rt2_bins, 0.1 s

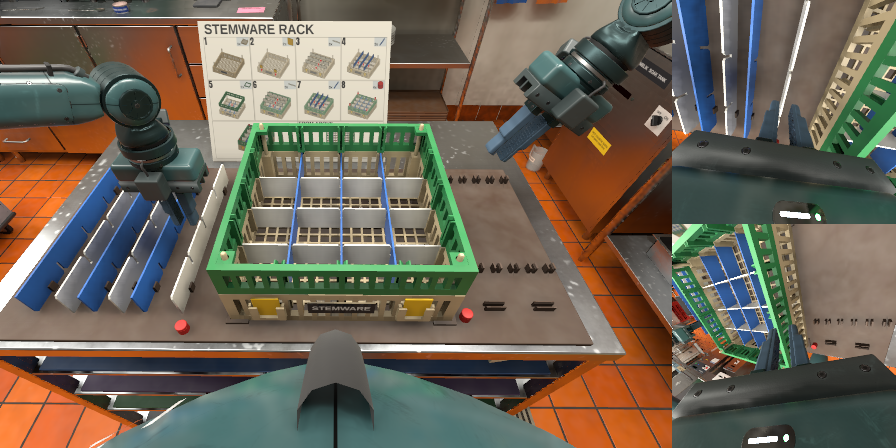R 519 -245 214, 1 50 -86, -1 -86 -50, 15. L 482 249 106, -1 0 -100, -1 -100 0, 15. Base. Head 0 48. Camera 108 0 504, 67 0 -74, 0 -100 0

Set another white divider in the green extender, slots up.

0 128 128 128 128 128 128 221 128 128 123 128 128 128 220 128 128 128 128 128
